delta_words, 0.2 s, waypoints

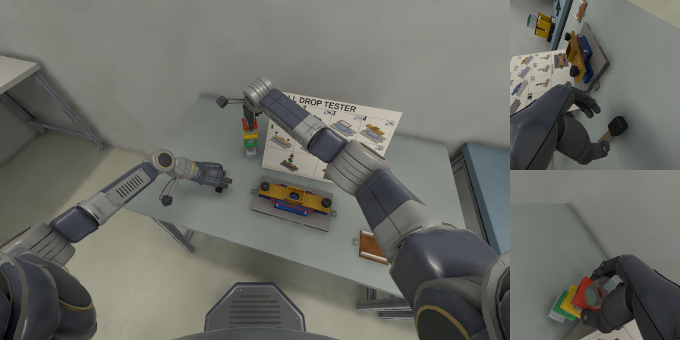R -18 559 586, 0 100 0, -15 0 99, 40, tips 15 19 124, 24 74 125, 7 74 125, -9 40 63, -21 39 57. L -137 674 400, 9 90 43, -98 0 20, 46, tips 15 -16 124, 23 -77 126, 6 -77 125, -10 -40 66, -21 -39 59. Base. Head 0 56. Camera 735, 0 83 56, 100 0 0

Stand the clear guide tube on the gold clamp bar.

R up 8 away 1 close 15t502529493i498484497m499485496r500500498l501501498 L right 0 open 1t500500500i500500500m500500500r500500499l500500500
